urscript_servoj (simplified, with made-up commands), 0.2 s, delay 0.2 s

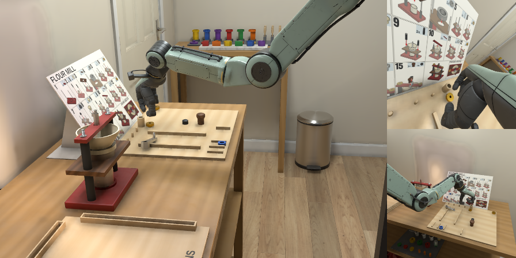R joints -26 34 66 -24 -72 43, 744 247 69, -1 0 -100, 97 -26 -1, 23, tips 22 27 128, 22 86 131, 8 53 90, -13 49 79. Torso joints 741. Base. Camera -524 1048 582, 73 -58 -36, -63 -77 -3
servoj([-0.4476, 0.5942, 1.1435, -0.4227, -1.2568, 0.7430])
rq_move(203)
set_thumb([0.022, 0.027, 0.128])
set_index([0.022, 0.086, 0.131])
set_middle([0.008, 0.053, 0.090])
set_ring([-0.013, 0.049, 0.079])
set_torso([0.741])
set_base([0.000, 0.000, 0.0000])

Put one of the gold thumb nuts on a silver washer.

servoj([-0.4017, 0.6249, 0.9833, -0.4506, -1.1250, 0.8059])
set_thumb([0.022, 0.027, 0.129])
set_middle([0.008, 0.052, 0.090])
set_base([0.000, 0.000, -0.0003])
